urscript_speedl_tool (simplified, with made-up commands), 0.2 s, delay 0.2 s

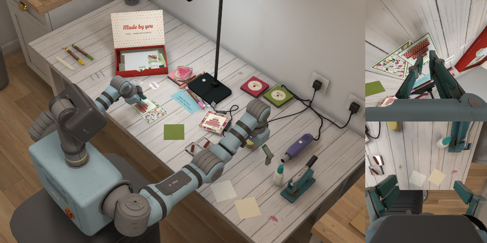R 247 1309 1019, 4 100 4, 68 0 -73, 120. L -186 1488 1452, 29 85 44, -26 -38 89, 14. Camera 1527, 0 75 67, 100 0 0

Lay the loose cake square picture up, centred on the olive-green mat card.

right: speedl(in_tool([0.000, -0.001, 0.000, 0.00, 0.00, 0.00]), a=5)
right: rq_move(0)
left: speedl(in_tool([0.002, 0.040, 0.028, -0.55, -0.34, 0.81]), a=5)
left: rq_move(225)
